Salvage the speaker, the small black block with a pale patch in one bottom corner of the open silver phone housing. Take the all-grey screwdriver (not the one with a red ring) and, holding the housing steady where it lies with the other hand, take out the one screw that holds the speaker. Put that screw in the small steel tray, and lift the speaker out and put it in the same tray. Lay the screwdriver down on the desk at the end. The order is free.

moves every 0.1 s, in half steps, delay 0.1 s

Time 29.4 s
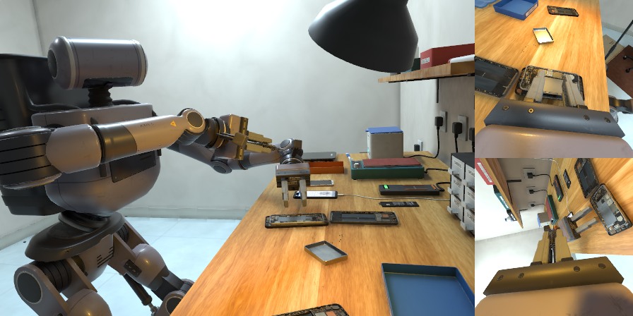C511 R514533454578533553478594474013e417518377 L529576462488550414401500514036e482558556

R500518500506502503500e500540500
R498518500506500503500e500540502
R498518502506500501500e498538502
R498516502506500501500e498530502
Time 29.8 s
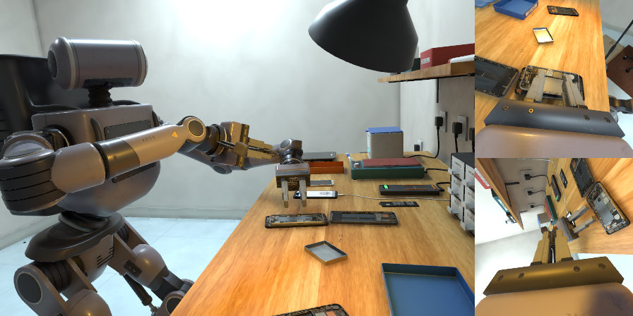C511 R514537454578533554476594477013e417527377 L529576462488550414401500514036e482558556

R495518503506500503500e498526502
R495516503506498503500e496526501
R493516503506498503500e496522501
R493516503506498503500e496520501
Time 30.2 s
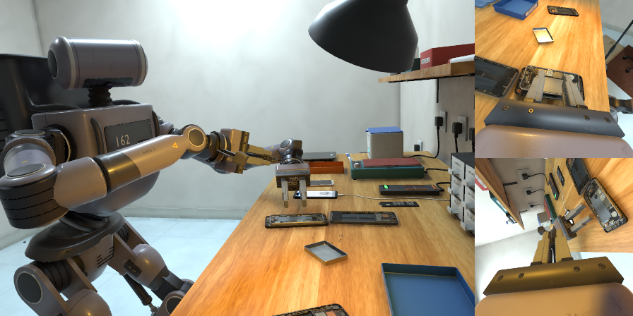C511 R513540454577532555475595481013e417533377 L529576462488550414401500514036e482558556

R493516503504498501500
R493514503504496501500
R495510503504496501500
R498508502
